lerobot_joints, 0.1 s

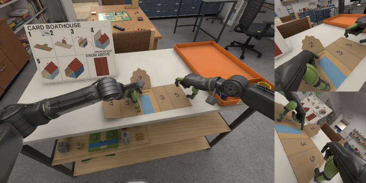R joints 49 68 -56 107 80 -32 -10, 522 -245 31, 29 18 -94, 71 62 34, 38, tips 15 10 113, 15 83 114, 6 44 74, -10 40 66, -21 39 60. L joints 64 29 -74 110 41 -65 80, 482 -31 18, -6 -42 -91, -99 14 -1, 65, tips 14 7 124, 15 -103 125, 6 -43 75, -10 -40 66, -22 -39 60. Torso joints 311. Base. Head -2 46. Camera 102 -5 480, 69 -3 -73, -4 -100 0
{"right_j1.pos": 48.6, "right_j2.pos": 68.1, "right_j3.pos": -55.9, "right_j4.pos": 107.2, "right_j5.pos": 80.1, "right_j6.pos": -32.4, "right_j7.pos": -10.0, "right_grip.pos": 39, "right_thumb_x.pos": 15.3, "right_thumb_y.pos": 10.4, "right_thumb_z.pos": 113.2, "right_index_x.pos": 15.2, "right_index_y.pos": 82.6, "right_index_z.pos": 114.4, "right_middle_x.pos": 6.2, "right_middle_y.pos": 43.7, "right_middle_z.pos": 74.4, "right_ring_x.pos": -9.6, "right_ring_y.pos": 40.1, "right_ring_z.pos": 66.0, "right_little_x.pos": -21.4, "right_little_y.pos": 38.9, "right_little_z.pos": 59.8, "left_j1.pos": 63.6, "left_j2.pos": 29.0, "left_j3.pos": -74.0, "left_j4.pos": 109.6, "left_j5.pos": 40.7, "left_j6.pos": -65.4, "left_j7.pos": 79.9, "left_grip.pos": 67, "left_thumb_x.pos": 13.6, "left_thumb_y.pos": 6.6, "left_thumb_z.pos": 123.9, "left_index_x.pos": 14.5, "left_index_y.pos": -102.9, "left_index_z.pos": 124.6, "left_middle_x.pos": 6.3, "left_middle_y.pos": -43.3, "left_middle_z.pos": 74.6, "left_ring_x.pos": -9.8, "left_ring_y.pos": -40.3, "left_ring_z.pos": 65.9, "left_little_x.pos": -21.6, "left_little_y.pos": -39.1, "left_little_z.pos": 59.7, "t1.pos": 310.9, "forward.pos": 0.0, "left.pos": 0.0, "turn_left.pos": 0.0, "pan.pos": -2.2, "tilt.pos": 46.5}

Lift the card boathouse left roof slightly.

{"right_j1.pos": 48.5, "right_j2.pos": 68.1, "right_j3.pos": -55.9, "right_j4.pos": 107.3, "right_j5.pos": 80.1, "right_j6.pos": -32.4, "right_j7.pos": -9.9, "right_grip.pos": 39, "right_thumb_x.pos": 15.2, "right_thumb_y.pos": 10.3, "right_thumb_z.pos": 113.2, "right_index_x.pos": 15.3, "right_index_y.pos": 82.6, "right_index_z.pos": 114.2, "right_middle_x.pos": 6.2, "right_middle_y.pos": 43.9, "right_middle_z.pos": 74.4, "right_ring_x.pos": -9.7, "right_ring_y.pos": 40.2, "right_ring_z.pos": 65.6, "right_little_x.pos": -21.2, "right_little_y.pos": 38.9, "right_little_z.pos": 59.9, "left_j1.pos": 64.4, "left_j2.pos": 27.9, "left_j3.pos": -73.5, "left_j4.pos": 109.9, "left_j5.pos": 40.5, "left_j6.pos": -67.1, "left_j7.pos": 80.9, "left_grip.pos": 70, "left_thumb_x.pos": 14.2, "left_thumb_y.pos": 8.9, "left_thumb_z.pos": 123.9, "left_index_x.pos": 14.7, "left_index_y.pos": -104.1, "left_index_z.pos": 124.5, "left_middle_x.pos": 6.2, "left_middle_y.pos": -43.7, "left_middle_z.pos": 73.9, "left_ring_x.pos": -9.9, "left_ring_y.pos": -40.3, "left_ring_z.pos": 65.7, "left_little_x.pos": -21.4, "left_little_y.pos": -39.1, "left_little_z.pos": 59.7, "t1.pos": 311.0, "forward.pos": -0.1, "left.pos": 0.1, "turn_left.pos": 0.0, "pan.pos": -2.3, "tilt.pos": 46.4}
